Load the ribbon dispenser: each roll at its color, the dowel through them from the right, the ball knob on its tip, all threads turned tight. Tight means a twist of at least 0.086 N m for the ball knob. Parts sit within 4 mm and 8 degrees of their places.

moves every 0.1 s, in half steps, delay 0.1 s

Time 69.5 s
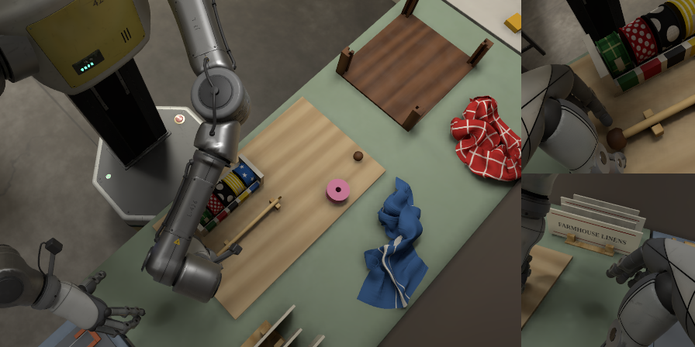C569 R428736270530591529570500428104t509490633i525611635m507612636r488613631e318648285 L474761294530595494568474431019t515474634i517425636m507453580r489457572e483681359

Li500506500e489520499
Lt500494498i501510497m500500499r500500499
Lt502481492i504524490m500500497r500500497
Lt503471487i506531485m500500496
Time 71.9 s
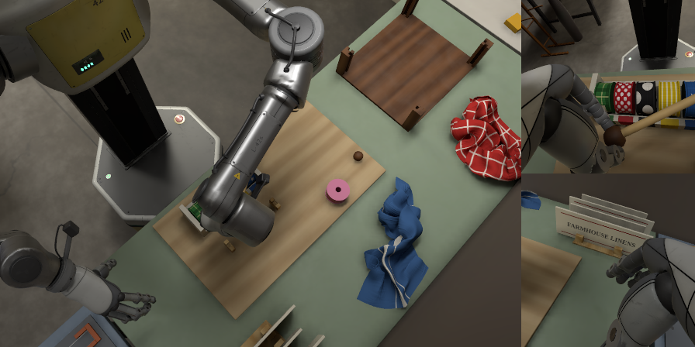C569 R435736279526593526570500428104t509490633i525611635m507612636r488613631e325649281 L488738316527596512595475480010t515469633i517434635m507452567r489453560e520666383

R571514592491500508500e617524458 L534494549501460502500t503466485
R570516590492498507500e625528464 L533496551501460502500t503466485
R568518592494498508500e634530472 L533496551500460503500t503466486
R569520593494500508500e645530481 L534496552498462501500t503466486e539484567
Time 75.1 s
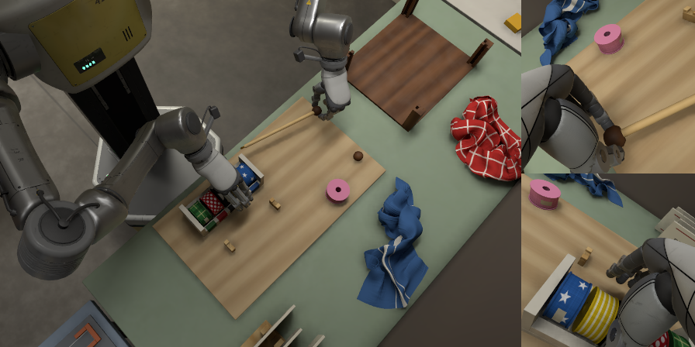C569 R484754340506600506570500428104t509490633i525611635m507612636r488613631e420669286 L542756395476597506447482583010t515469633i517434635m507452567r489453560e535660491

L506512513499474498500t503466485
L501506507500484500500t503466485
L498502504500492500500t503466485
Lt503466485
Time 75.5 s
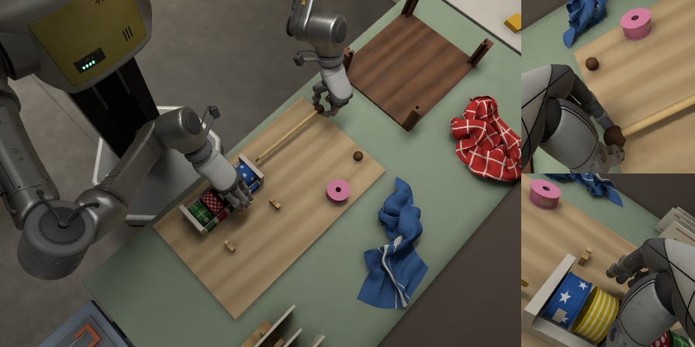C569 R484754340506600506570500428104t509490633i525611635m507612636r488613631e420669286 L544759398475597501432482571010t515469633i517434635m507452567r489453560e534662494

L497498500t503466485
Lt503466485
Lt503466485
Lt503466485
Lt503466485
R495498497 L495496497t503466485
Lt503466485
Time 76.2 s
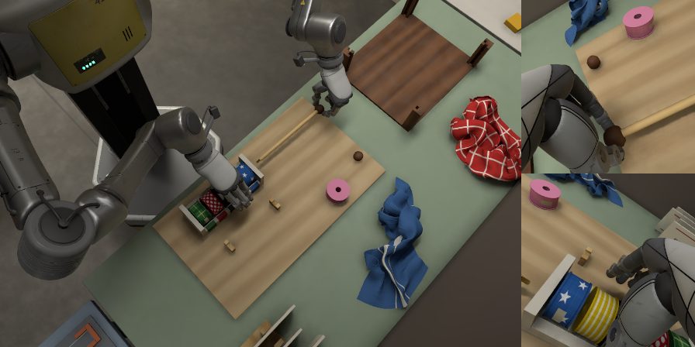C569 R484754340506600506570500428104t509490633i525611635m507612636r488613631e420669286 L544759398476597500431482571010t515469633i517434635m507452567r489453560e533663494

Lt503466485
Lt503466485
L497498500t503466485
Rt500503501i500501500r500498500 Lt503466485
R496506501t501506501i500498500m500496500r500495500 Lt503466485
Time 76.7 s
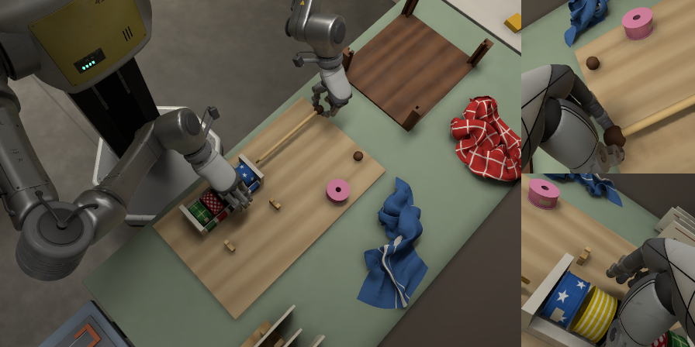C569 R484754340506600506570500428104t509490633i525611635m507612636r488613631e419669286 L543759397476597500431482571010t515469633i517434635m507452567r489453560e534663494

R496516501t501507501i500497500m500495500r500494500 Lt503466485
R497530500i500495500r500494500 Lt503466485
R497542500t501503500i500495500m500496500r500494500e504532505 Lt503466485
R496542501t501503500i500495500m500496500r500494500e505532506 Lt503466485
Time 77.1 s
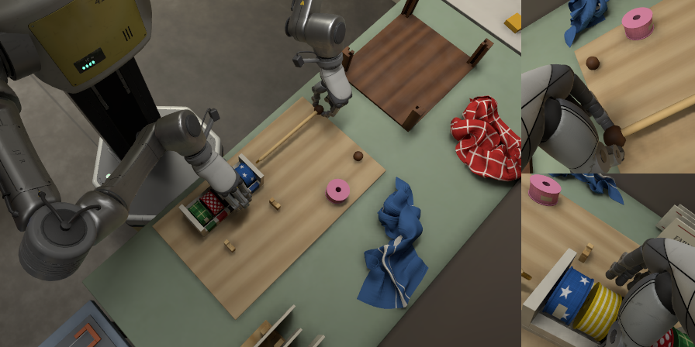C569 R484758340506600506570500428095t510497634i525607635m507608636r488607631e420672286 L543759397476597500431483571010t515469633i517434635m507452567r489453560e534663494

R497532503i500495500m500496500r500494500e504524505 Lt503466485
R496518501t501503500i500496500m500495500r500494500 Lt503466485
Rt501503500i500496500m500495500r500499500 Lt503466485
Rt501503500i500495500m500495500 Lt503466485
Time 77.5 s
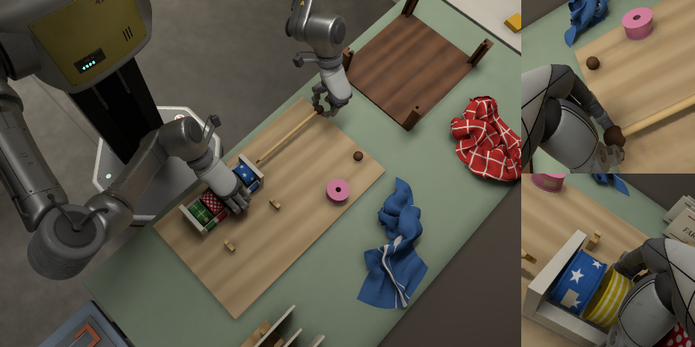C569 R484765340506600506570500428086t510500634i525601635m507603636r488600631e420677287 L543759397476597500431483571010t515469633i517434635m507452567r489453560e534663494

Rt500499500i500501500m500495500 L497498500t503466485
Rt500502500i500499500m500499500r500498501 Lt503466485
Rt501524500i499487501m500494500r500496501 Lt503466485
Rt503545495i499475499m500489499r500493500 Lt503466485
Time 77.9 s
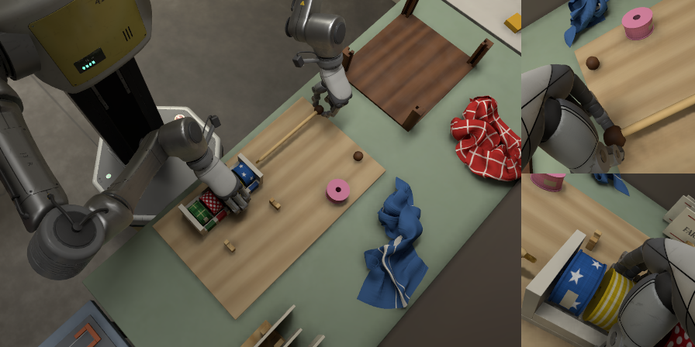C569 R484765340506600506570500428083t510500634i525600635m507599636r488600631e420678287 L543759397476597500431482571010t515469633i517434635m507452567r489453560e534663494

Rt505556489i498469497m500484498r500492500 Lt503466485
R498500501t504554489 Lt503466485
R498502501t504555488i498468497m499483498r500491500 Lt502466485
R497502500t504554488 Lt502466485
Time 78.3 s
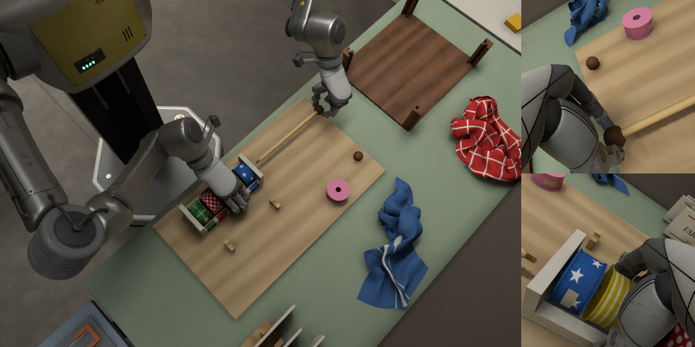C569 R484765340506600506570500428078t511504634i525598636m507599635r488599631e420678287 L543759397476597500431482571010t515469633i517434635m507452567r489453560e534663494

Rt504554488 Lt502466485
Rt504554488 Lt502466485
Rt504554488m500483498 Lt502466485
Rt504554488 Lt502466485
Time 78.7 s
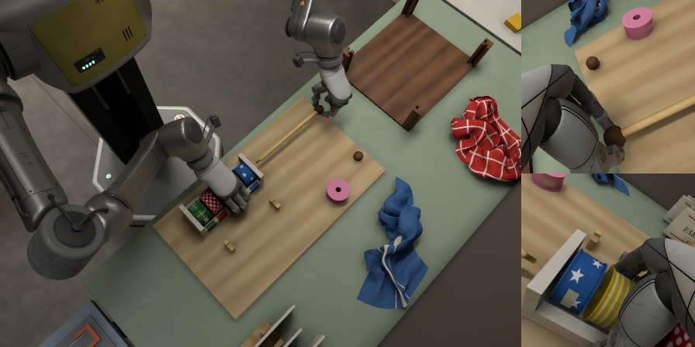C569 R484765340506600506570500428078t511504634i525598636m506599635r488599631e420678287 L543759397476597500431483571010t515469633i517434635m507452567r489453560e534663494

Rt504554488 Lt502466485
Rt504554488 Lt502466485
Rt504554488 L496498498498500501500t502466485
Rt504554488 L493498498498498501500t502466485
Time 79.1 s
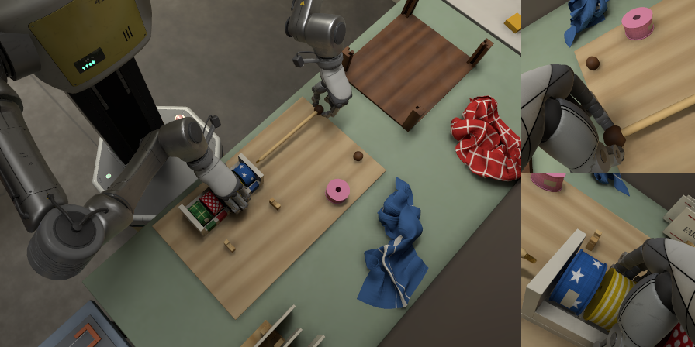C569 R484765340506600506570500428078t511504634i525598636m507599635r488599631e420678287 L543759397476597500431483571010t515469633i517434635m507452567r489453560e534663494

Rt504554488 L489500496498496501500t502466485
Rt504554488 L485500492497496503500t502466485
Rt504554488 L484498487t502466485
Rt504554488 L484498487t502466485
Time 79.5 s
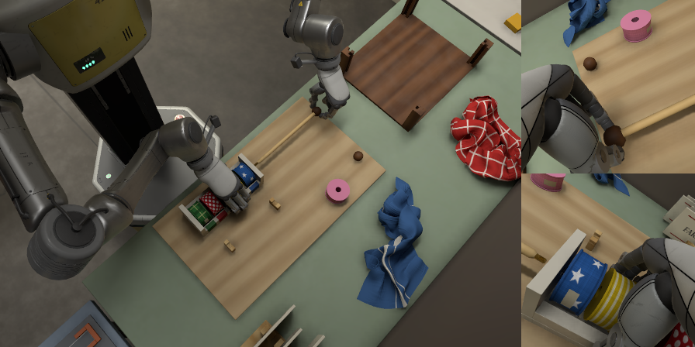C569 R484765340506600506570500428078t511504634i525598636m507599635r488599631e420678287 L541759396474597498430483569010t515469633i517434635m507452567r489453560e534664494

Rt504554488 L484498487t502466485e508500485
Rt504554488 L484498487t502466485e508500485
Rt504554488 L483498486t502466485
Rt504554488 L483498486t502466485
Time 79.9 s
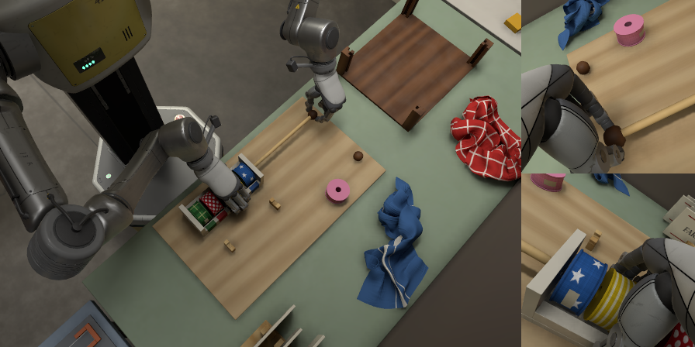C569 R484765340506600506570500428078t511504634i525598636m507599635r488599631e420678287 L538759393474597498430483569010t515469633i517434635m507452567r489453560e535664491

Rt503554488 L483498486t502466485
Rt503554488r501491500 L481498484t502466485
Rt503554488 L480498486t502466485
Rt503554488 L483498486t502466485
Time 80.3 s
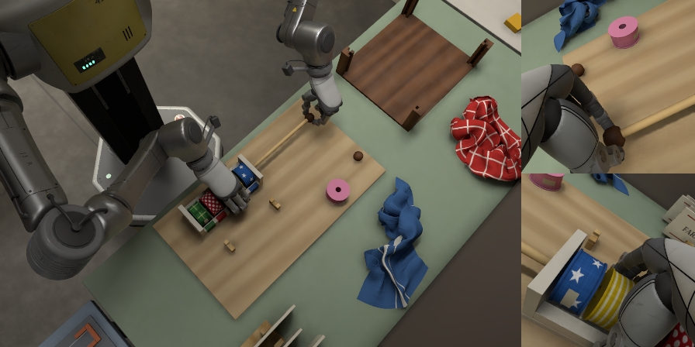C569 R483765340506600506570500428078t511504634i524598636m506599635r488599631e420678287 L536759391474597498430483569010t515469633i517434635m507452567r489453560e536666490

Rt503554488 L489498493t502466485
Rt503554488 L496498498t502466485
Rt503554488 L504496507t502466485
Rt503554488 L512496514t502466485
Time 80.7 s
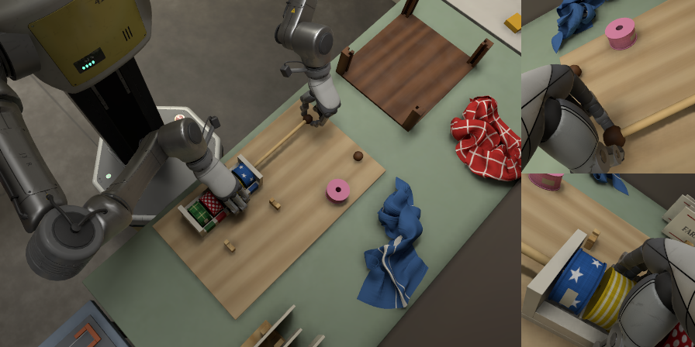C569 R483765340506600506570500428078t511504634i525598636m506599635r489599631e420678287 L536759390474597498430483569010t515469633i517434635m507452567r489453560e536667489

Rt503554488 L513498515t502466485
Rt503554488r500491500 L510500512t502466485
Rt503554488 Lt502466485
Rt503554488 L504498505t502466485
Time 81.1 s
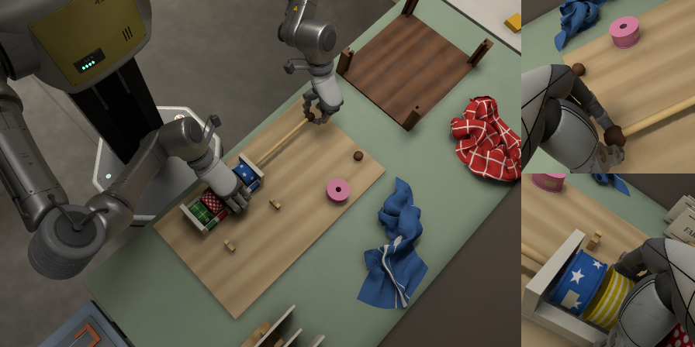C569 R484765341506600506570500428078t511504634i525598636m507599635r489599631e420678287 L537759392474596498430483569010t515469633i517434635m507452567r489453560e535666491

Rt503554488 Lt502466485
Rt503554488 Lt502466485
Rt503554488 Lt501469488i505528487
Rt503554488 Lt500485496i502513496
Rt503554488 L501498504502502499500t500501500i499500500
Rt503554488 Li499500500
Rt503554488 L500498503500500500500i499500500
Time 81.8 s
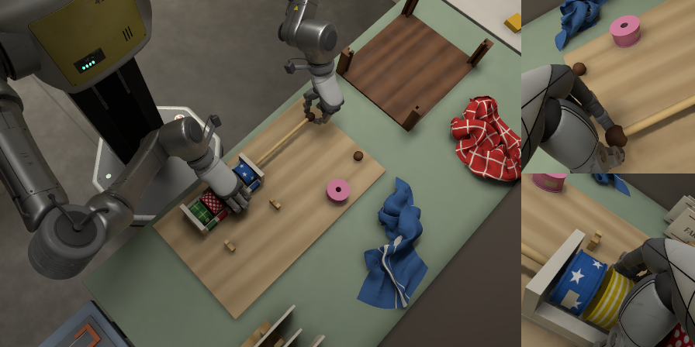C569 R484765341506600506570500428078t511504634i525598636m507599635r489599631e420678287 L538759392474597498431482570012t515470633i517433635m507452567r489453560e535665491

Rt503554488 L497498503495498504500t500501500i500499500
Rt503554488 L495496504491498508500t500502500i500498500
Rt503554488 L498496507483496514500t499504500i500496500
Rt503554488 L501498510479494521500
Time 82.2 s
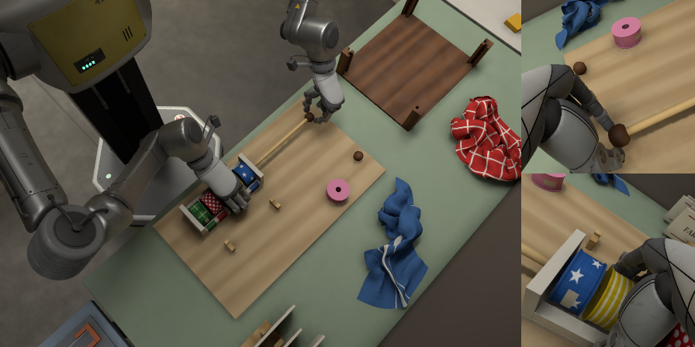C569 R484765340506600506570500428078t511504634i525598636m507599635r489599631e420678287 L538759393470595494430483570014t515471633i517431635m507452567r489453560e535665492

Rt503554488 L506500513475494526500m500500501r500501501
Rt503554488 L510502515472494529500i500498500m500501506r500502505
Rt503554488 L510504515471494528500t500500501i500498500r500501506
Rt503554488 L510506515471492528500i500498500m500501506r500501506
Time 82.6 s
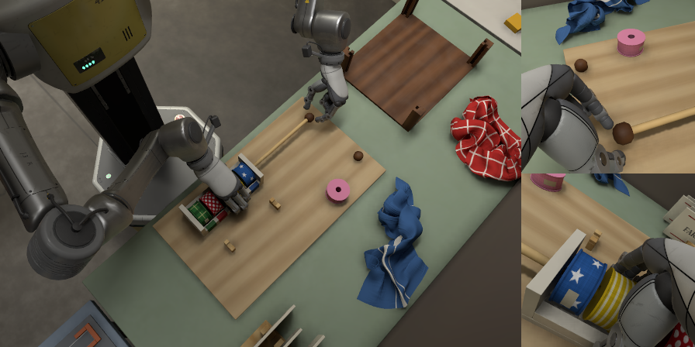C569 R484765340506600506570500428078t511504634i525598636m507599635r489599631e420678287 L539759395453585475431482570018t515474633i517428635m507453571r489455563e532664498

Rt503554488 L509506513472492526500t500499501r500501506
Rt503554488 L509506511474492525500i500499500m500500502
Rt503554488 L507506508480494520500m500500502r500501503
Rt503554488 L504504507488496513500m500500502
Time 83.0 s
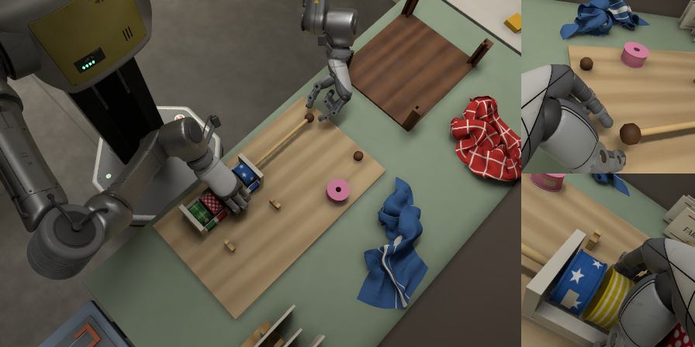C569 R484765340506600506570500428078t511504634i525598636m507599635r489599631e420678287 L541760397440568457430483570018t515473634i517426635m507453575r489456570e531664499

Rt503554488 L500500506492498507500m500500502
Rt503554488 L496498501497500503500m500500502
Rt503554488 Lm500500502
Rt503554488 Lm500500502
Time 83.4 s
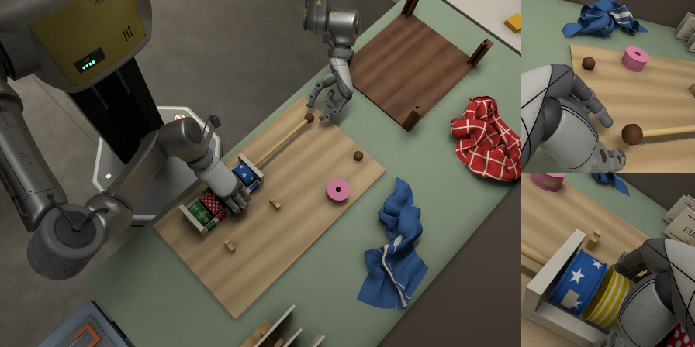C569 R484765340506600506570500428078t511504634i525598636m507599635r489599631e420678287 L541760397438563454431483570018t515473634i517425635m507453577r489457571e532664498

Rt503554488 Lm500500502
Rt503554488
Rt503554488 L497500500t501497500i500501500
Rt503554488 L499502498t501495500i500504500
Rt503554488 L497506497t501495500
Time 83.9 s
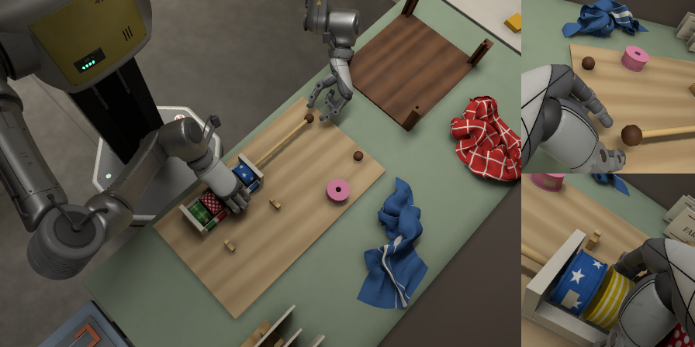C569 R484765340506600506570500428078t511504634i525598636m507599635r489599631e420678287 L541760397438563454431483570016t515472634i517426635m507454580r489457571e532664497

Rt503554488i498469497 L496506495t501496500i500504500
Rt503554488 L496504495t501496500i500504500
Rt503554488 Lt501496500i500504500
Rt503554488 L497500500t501496500i500504500
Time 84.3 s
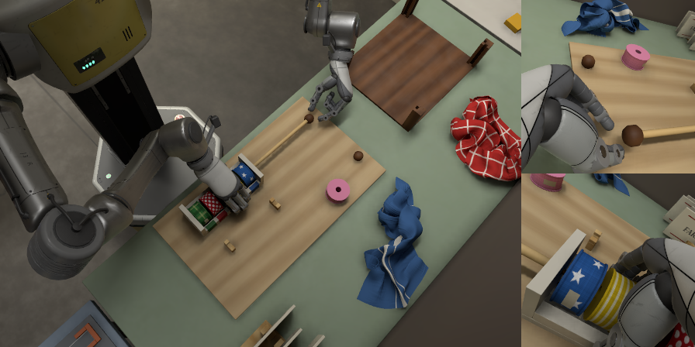C569 R484765340506600506570500428078t511504634i525598636m507599635r489599631e420678287 L541762396438563454431483570008t516466634i517431635m507453580r489457571e532666497

Rt503554488 Lt501496500i500504500
Rt503554488 Lt500496500i500504500
Rt503554488 Lt500496500i500505500
Rt503554488 Lt501496500i501505500
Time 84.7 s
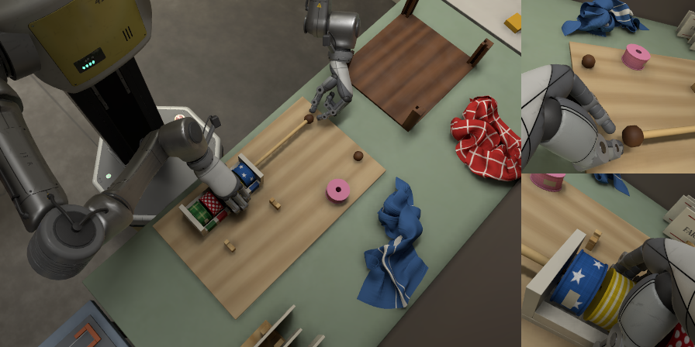C569 R484765340506600506570500428078t511504634i525598636m507599635r489599631e420678287 L541762396438563454431483570001t517461634i517436635m507453580r489457571e532666497

Rt503554488 L495498497t501496500i501505500
Rt503554488 L492498494t501496500i501505500
Rt503554488 L485498489t500496500i500505500
Rt503554488 L480496486t500499500
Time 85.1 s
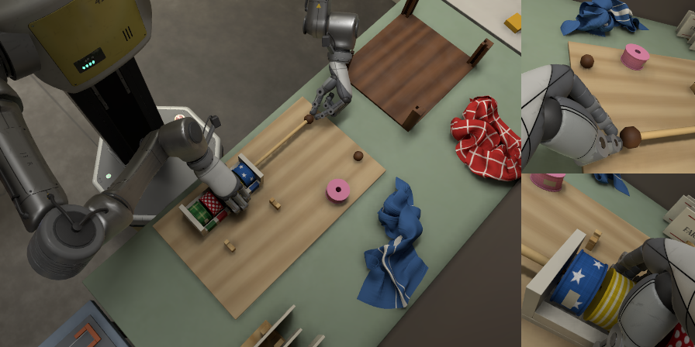C569 R484765340506600506570500428078t511504634i525598636m507599635r489599631e420678287 L541762396438563454431483570000t517457634i518441636m507453580r489457571e532666497

Rt503554488 L477496483t501488496i502513495m500500499r500500499
Rt503554488 L471494475t501493497i502508497m500500498r500500498
Rt503554488 L464492470t501492497i501507497
Rt503554488 L461490467t501492497m500500498
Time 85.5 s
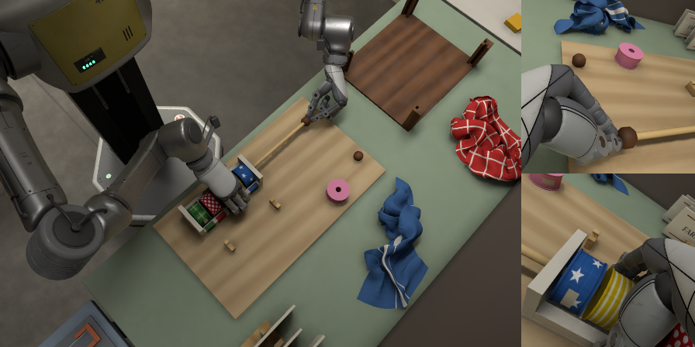C569 R483765340506600506570500428078t511504634i525598636m506599635r488599631e420678287 L537761393438563454430482570000t517457634i518443636m507453578r489457569e532669498

Rt503554488 L461492467t501492498
Rt503554488 L465492472
Rt503554488 L473494478
Rt503554488i499469497 L480494483
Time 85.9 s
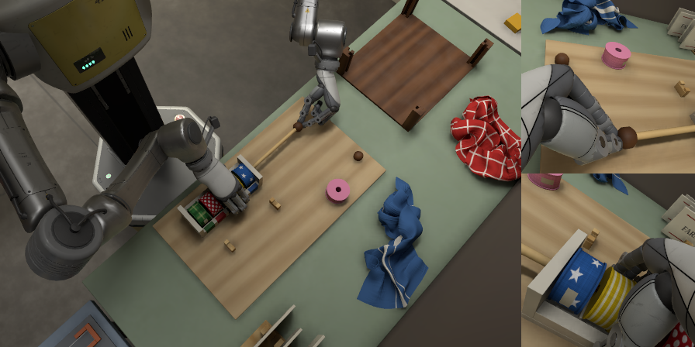C569 R483765340506600506570500428078t511504634i524598636m506599635r488599631e420677287 L532760388438564454430482570000t517457635i518443636m507453577r489457569e529677502

Rt502554488 L485496489
Rt502554488
Rt502554488
Rt502554488
Rt502554488 L491498492
Rt502554488 L485496486
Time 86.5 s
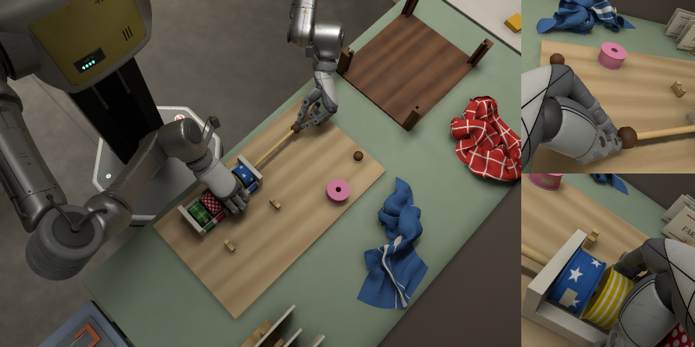C569 R483765340506600506570500428078t511504634i525598636m506599635r488599631e420678287 L530760387438563454430483570000t517457635i518443636m507453577r489457569e529680503

Rt502554488 L479496479
Rt502554488 L471494469
Rt502554488 L465492462
Rt502554488 L458492457
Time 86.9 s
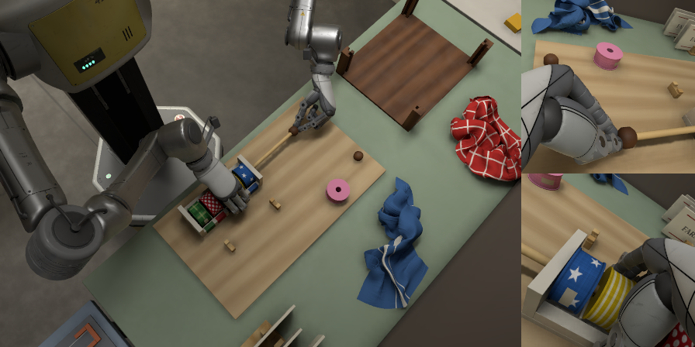C569 R483765340506600506569500428078t511504634i525598636m506599635r488599631e420677287 L528759384438563454430482570000t517457635i518443636m507453577r489457569e528684503

Rt502554488 L454494455
Rt502554488 L451496455
Rt502554488 L450496454
Rt502554488 L451496455
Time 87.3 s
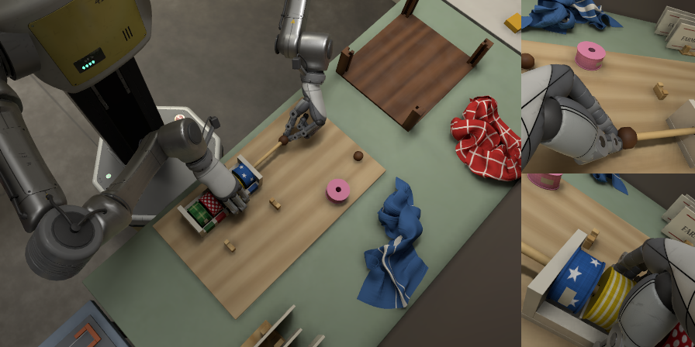C569 R483765339506600506569500428078t511504634i525598636m506599635r488599631e420677287 L521759376438564454431482570000t517457635i518443636m507453577r489457569e527694501

Rt501554488 L456498461
Rt501554488 L467498471
Rt501554488 L477498480
Rt501554488 L484498487
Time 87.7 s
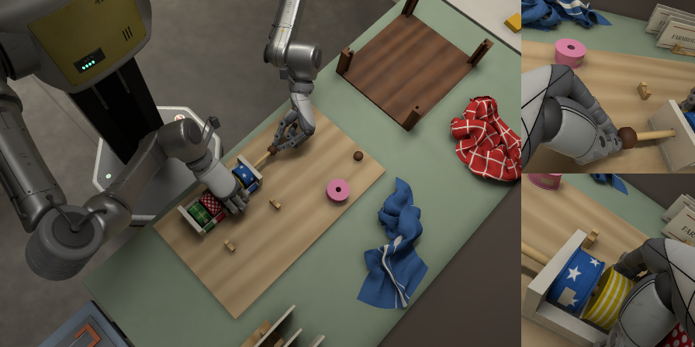C569 R483765339506600506569500428078t511504634i525598636m506599635r488599631e420677287 L514758369438564454430482570000t517457635i518443636m507453577r489457569e526704497

Rt501554488
Rt501554488
Rt501554488
Rt501554488 L492498494
Rt501554488 L488498489
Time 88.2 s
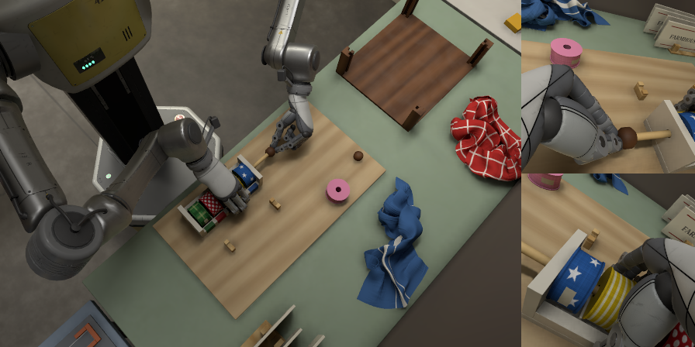C569 R483765340506600506570500428078t511504634i525598636m506599635r488599631e420678287 L513758368438563454431483570000t517457635i518443636m507453577r489457569e526705497

Rt501554488 L481496484
Rt501554488 L473496478
Rt501554488 L469496474
Rt501554488 L468496472
